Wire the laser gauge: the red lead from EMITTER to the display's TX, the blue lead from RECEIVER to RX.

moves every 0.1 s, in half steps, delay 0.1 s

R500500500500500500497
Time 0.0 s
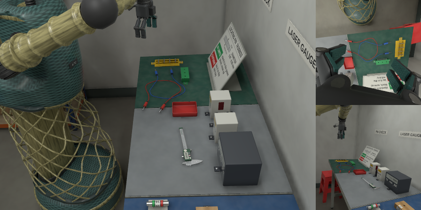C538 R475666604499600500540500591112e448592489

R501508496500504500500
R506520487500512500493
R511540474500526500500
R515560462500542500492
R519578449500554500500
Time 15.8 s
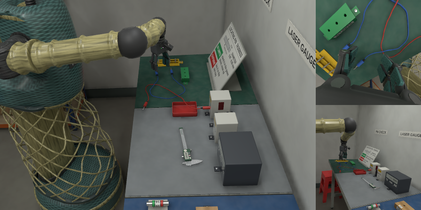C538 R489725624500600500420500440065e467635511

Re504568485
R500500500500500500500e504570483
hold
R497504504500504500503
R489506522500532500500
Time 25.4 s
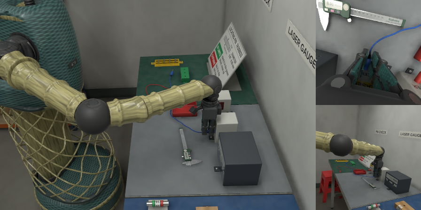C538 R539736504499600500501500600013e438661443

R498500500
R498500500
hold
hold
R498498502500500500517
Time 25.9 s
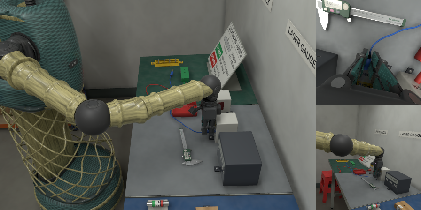C538 R538737504500600500501500600013e438661442

Re498506498
hold
hold
hold
hold
R496484501
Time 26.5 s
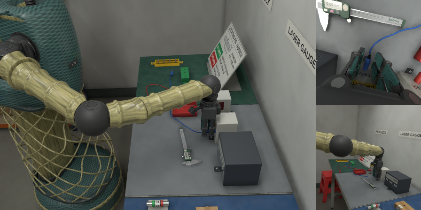C538 R538736504500600500501500600030e437662442

R490466501
R479446507
R470440514500502500500
R462442521500508500500
R458456530500516500505
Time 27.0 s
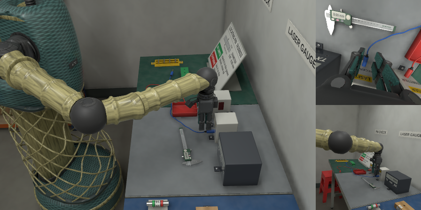C538 R534727505500600500502500600030e435656439

R453468541500528500500e490488489
R446482550500540502506e493498491
R439494558502548502500
R433502569502556500506
R424508579500562500500
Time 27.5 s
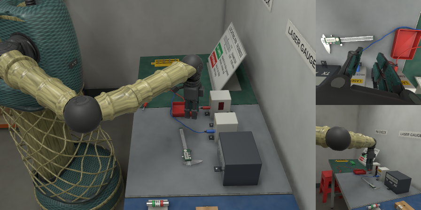C538 R520719517501600500531500595041e432653436

R419508587500568502505e509504509
R417508590502570502500e514510512
R415510590502570502506e517514518
R415510588502570502500e519514520
R415510590502570502505e523510525
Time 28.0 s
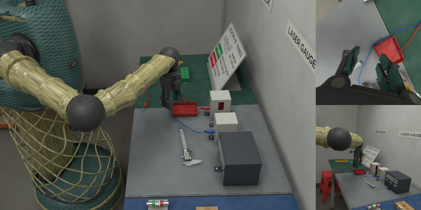C538 R499721539501600499580500560059e435654439

R417516588502570500500
R420518583502568500500e529520535
R431522574502558502503e529526538
R444526562502548502500e527524537
R456526546500536502500e520524526
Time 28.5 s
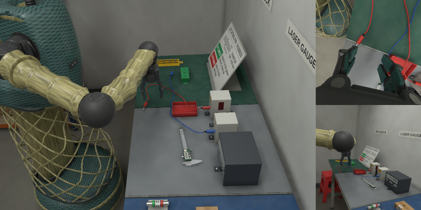C538 R477725561501600500600499502067e442658447

R466520533500524502500
R479514523502512500500
R486512516502506500500
R493506509
R497504504
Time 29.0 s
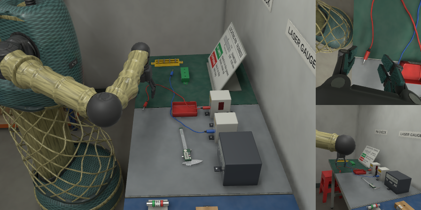C538 R469731569501600500598500482067e445662452

hold
hold
hold
R502514498500504500478
R502530498500510500463
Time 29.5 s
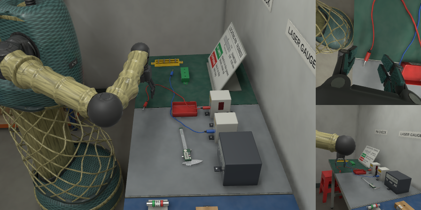C538 R468731570500600500598500481067e446663453

R502544498500512500500
R502550498500510500500e496534501
R502544500500506500500e496534501
R500534500
R500520500
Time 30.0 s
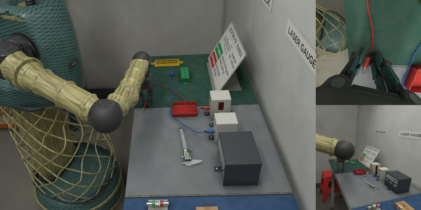C538 R469743569500600500596500473030e445670453

hold
R500502500
R500500500500500500470
hold
hold
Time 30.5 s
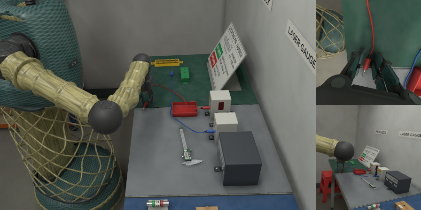C538 R469745569500600500596500473026e445671453

hold
hold
hold
R502482498
R505462493500498500500
R508436485500488500500e496458488
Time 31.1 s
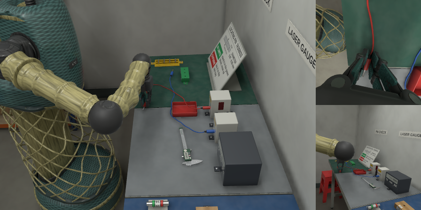C538 R469744569500600500596500473013e445670453

R513420478498476500500e494450483
R518416469500468500500
R521422459500462500500
R525436448500460500500
R530450439498460500500e468470460
